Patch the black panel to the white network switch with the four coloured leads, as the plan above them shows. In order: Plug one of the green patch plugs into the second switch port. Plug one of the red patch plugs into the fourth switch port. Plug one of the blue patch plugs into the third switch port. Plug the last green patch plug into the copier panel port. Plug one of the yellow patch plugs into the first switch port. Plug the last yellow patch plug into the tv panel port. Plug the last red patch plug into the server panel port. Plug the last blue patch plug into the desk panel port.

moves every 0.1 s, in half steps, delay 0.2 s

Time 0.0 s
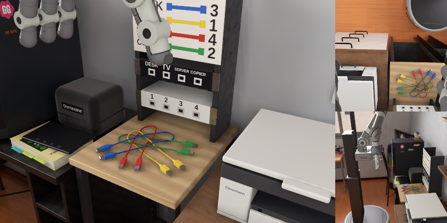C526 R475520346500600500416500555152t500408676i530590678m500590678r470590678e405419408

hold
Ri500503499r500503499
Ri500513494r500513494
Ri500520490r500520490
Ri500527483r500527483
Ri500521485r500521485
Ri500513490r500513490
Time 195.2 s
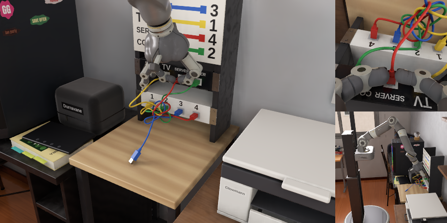C526 R505577459525589538410507542007t500485658i530595676m500515660r470594677e415448436

hold
hold
R507502530
hold
hold
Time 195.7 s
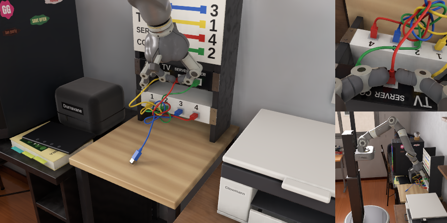C526 R505576459525589538410507542007t500485658i530595676m500516660r470594677e415448437

hold
hold
hold
R507502530
R509502532
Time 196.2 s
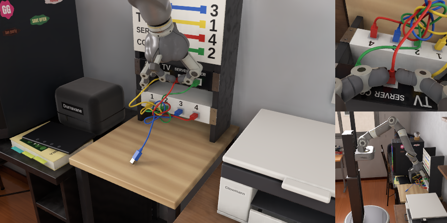C526 R505576459525589538409507542007t500485658i530595676m500516660r470594677e416448437

R510502534
R510502534
R510502534
hold
hold
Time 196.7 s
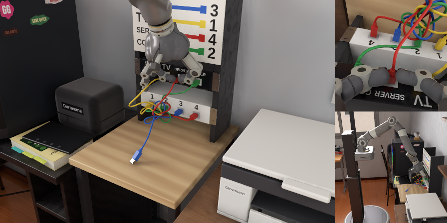C526 R505576459525589538409507541008t500485657i530595676m500516661r470594677e416448437

hold
hold
R504502523
R499502516
R497502508
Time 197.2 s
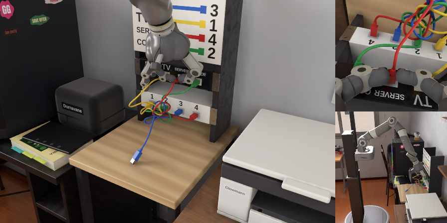C526 R505576460524589538409508540008t500486657i530595676m500517661r470594677e416449437

R493500503t500513493r500501499
R493500503t500508495i500508496m500483490r500506497
Rt500501498i500519489m500494496r500519489
Rt500495500i500522486m500502499r500524486
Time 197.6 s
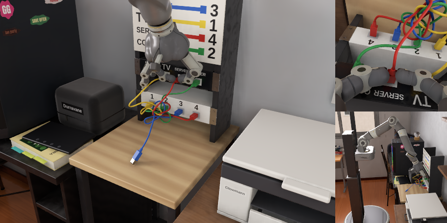C526 R505576459525589539409508540008t500485658i530595676m500516661r470594677e415447436

Rt500495500i500516489m500503499r500521486
Rt500495500i500512491r500514489
Ri500508494m500502500
Rt500499500i500506496
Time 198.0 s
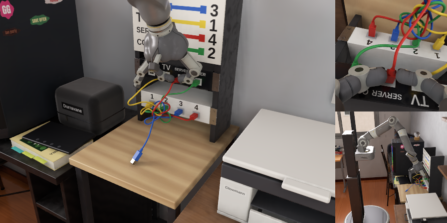C526 R504576460525589539409507541013t500481658i530616664m500517660r470617663e415447436

hold
R495500493502502502500
R490500486501506504500
R490500486503508507500i500501499
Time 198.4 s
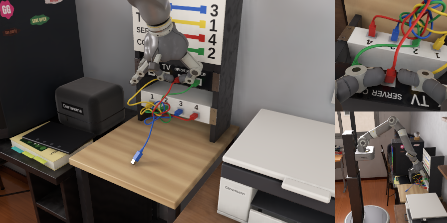C526 R504576460525589539409507541017t500479658i530625657m500519660r470624657e415447436

R492502488503508507500m500499500
R495502493503506505500
R498500498502502502500i500502498
hold
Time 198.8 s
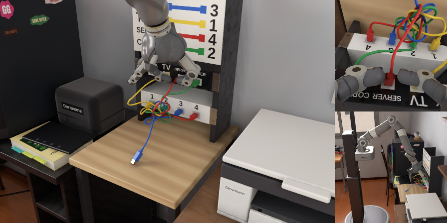C526 R502576457523589539411503546017t500479658i530623658m500519660r470625657e415446435

hold
Rt500504500i500502498m500496500
Rt500505500m500495500
Rm500495500
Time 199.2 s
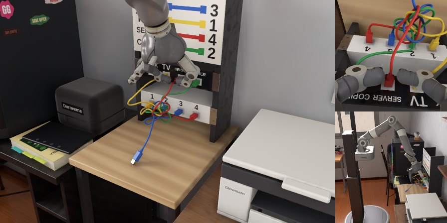C526 R502577457522589540411502546016t500479658i530623659m500518660r470625657e416446434

Rt500501500m500499500
Rt500502499i500501499m500495498r500498502
Rt500502500i500502498m500499500r500500501
Rt500503499i500502498m500495498r500498502
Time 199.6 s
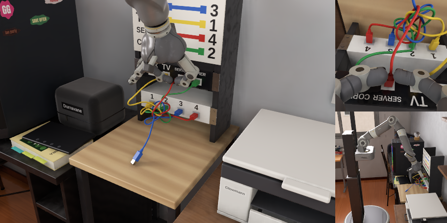C526 R502576457522589540411502546007t500483658i530622659m500513660r470625657e416446434

Rt500507496i500499501m500489494r500493506
Rt500501500i500505496m500502501r500501499
R501500504t500500501i500505496
R505500509i500504497m500504502
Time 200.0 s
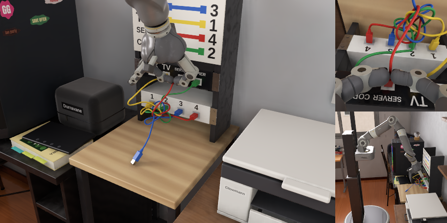C526 R502576457522589540411502546000t500486657i530620661m500509658r470621660e416446434

R505502509m500502501
R505502507
R504500511
R504500515t500499501
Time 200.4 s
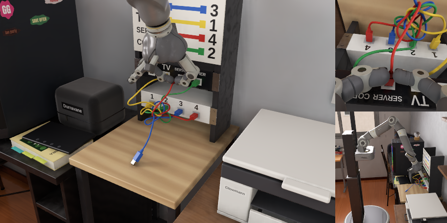C526 R503577458522589539411502547004t500486657i530624657m500513660r470625657e416447435

R503500519
R505500521
R504500523
R504500525t500498502
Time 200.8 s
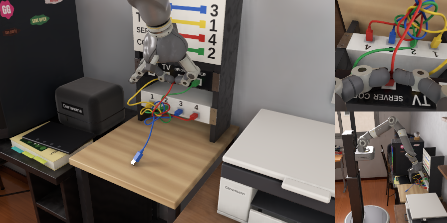C526 R503577459523589539412502547003t500486657i530624658m500513660r470625657e416447435

R503500529t500498503
R505500531
hold
R505498531t500499502i500500499m500497499r500499501
Rt500500501i500498502m500495498r500495505
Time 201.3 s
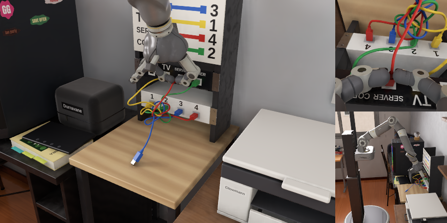C526 R504577459523589539412502548004t500486656i530624658m500513660r470625657e416448436

Ri500497503r500493506
R506498534t500501501i500497502r500493506
R508498536t500502500i500495504m500495497r500493505
R508498538i500493505m500494497r500492506
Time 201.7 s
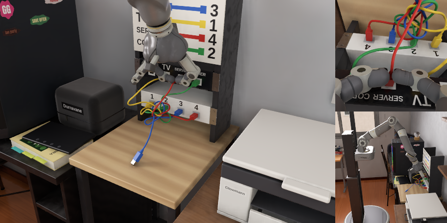C526 R503577459523589539412502548003t500485656i530620661m500511660r470619662e416448436

R510498536t500503500i500492506r500492506
Ri500492505m500493496r500492505
Rt500504500i500492505m500492496r500493504
Ri500493504m500491495r500495503
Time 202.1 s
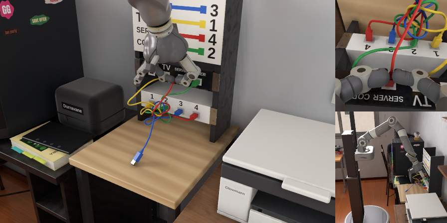C526 R504577459523589539412502548003t500486655i530612667m500512659r470610668e416448436

R508496536i500492504r500493504
R506496525i500493504
R504496515t500503500i500496502m500493497r500496502
R501498506t500501500i500502499m500498499r500501499
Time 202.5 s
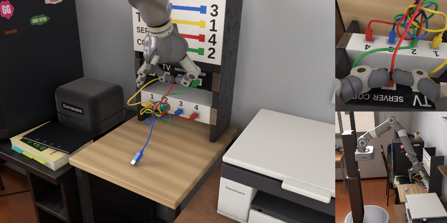C526 R504577459523589539412502548003t500486655i530602673m500511659r470604672e416448436

R498498500t500499500i500505498m500501500r500503498
R495494495t500498500i500504498m500503500
R492488488500498502500t500496499m500504500
R486476473499496508500t500497500i500506496m500505500r500507496
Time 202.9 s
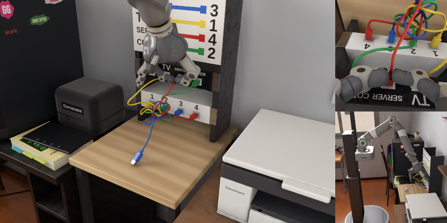C526 R503577459522589540411502546003t500485656i530604672m500511659r470604672e416447435

R480466460498494512500t500497501i500513491m500505500r500513492
R469462446495484517500t500496502i500515490m500505500r500514490
R458464436490470523500t500495502i500513490m500504500r500511491
R460478438484454520500t500494502i500508493m500504501r500505496
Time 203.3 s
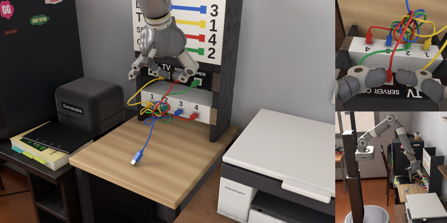C526 R499571452515591540410496543012t500482656i530613666m500517660r470615665e416443432

R466496448481440515500t500496501i500505496r500508493
R473512457478428508500m500502500
R477524466478420500500
R477528470478418496500
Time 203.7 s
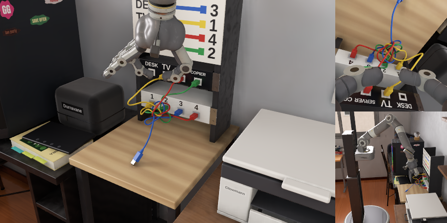C526 R491568439491595529401488507022t500476658i530624658m500521660r470622660e418441428

R477530470479418492500r500502498
R479530470482414487500i500500499
R477530470482412485500
R477530470485414483500i500501499
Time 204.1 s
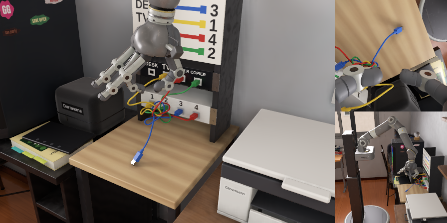C526 R486574431484599505415489449023t500476658i530624658m500522660r470623658e418447433

R478530472489416482500
R482530477493422481500e477468494
R483534483495426479500e493460472
R483536491497430479500e505462460
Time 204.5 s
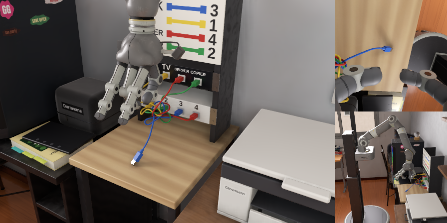C526 R481581425499600491462491408023t500475658i530625656m500522660r470623659e410446439

R484540499501436480500e526468444
R487538504503442482500e542472430
R491532503504452487500e549482429
R493526505506462489500e551490427
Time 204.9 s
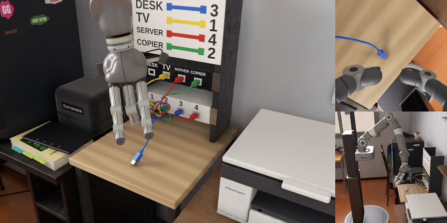C526 R478589423518598495511492401023t500475658i530625657m500522660r470623659e412438430

R493526505506466491500
R493528503506468491500
R497536504508468491500
R503546507507466493500
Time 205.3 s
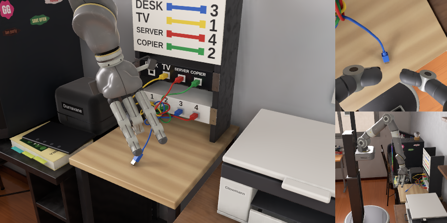C526 R477595424526596504540493409023t500475658i530625657m500522660r470623659e423436415

R505542507507476495500
R505532507e538534456
R503518505e520520477
hold
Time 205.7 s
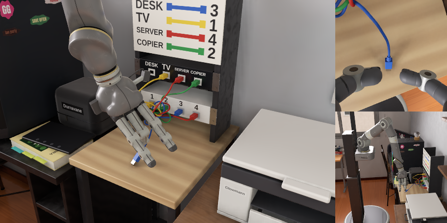C526 R477604426529595513558494419023t500475658i530625657m500522660r470623659e437443399

hold
R498500498500500500500
hold
R500500500
